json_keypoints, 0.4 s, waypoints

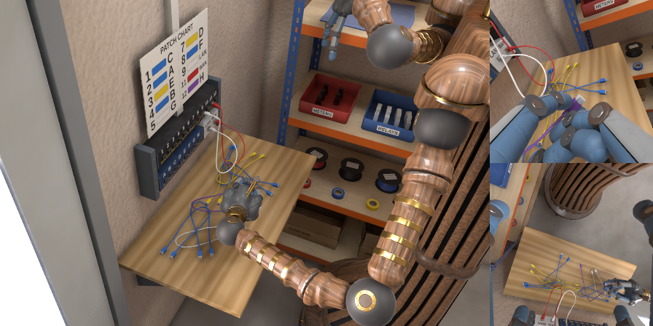R 355 -165 592, -19 15 -97, 43 90 5, 195, tips 0 -110 179, 109 0 179, 0 109 179, -109 0 179. L 565 199 204, 14 -94 -31, -89 -26 39, 0, tips 0 -21 146, 12 -1 181, 0 24 105, -17 0 182. Base. Camera 266 1226 1254, 22 -72 -66, -94 -34 5
{"right": {"points": [378.6, -183.1, 708.6, 308.5, -262.1, 586.8, 402.0, -68.4, 597.7], "thumb": [0.0, -109.7, 178.9], "index": [109.4, 0.0, 179.0], "middle": [0.0, 109.5, 179.0], "ring": [-109.4, 0.0, 179.0]}, "left": {"points": [548.2, 312.4, 240.8, 556.0, 196.8, 207.8, 573.7, 202.0, 200.0], "thumb": [0.0, -20.9, 145.8], "index": [11.7, -0.5, 180.5], "middle": [0.0, 24.3, 104.7], "ring": [-16.9, -0.1, 181.5]}, "base": [0.0, 0.0, 0.000]}

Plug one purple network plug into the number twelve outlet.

{"right": {"points": [378.6, -183.1, 708.6, 308.5, -262.2, 586.8, 402.0, -68.4, 597.7], "thumb": [0.0, -109.6, 178.9], "middle": [0.0, 109.4, 179.0]}, "left": {"points": [545.1, 364.0, 204.9, 550.4, 249.3, 168.5, 568.1, 254.4, 160.6], "thumb": [0.0, -26.1, 139.7], "index": [1.4, -0.4, 175.1], "middle": [0.0, 24.9, 110.4], "ring": [-7.6, -0.1, 177.0]}, "base": [-0.1, 0.0, 0.000]}
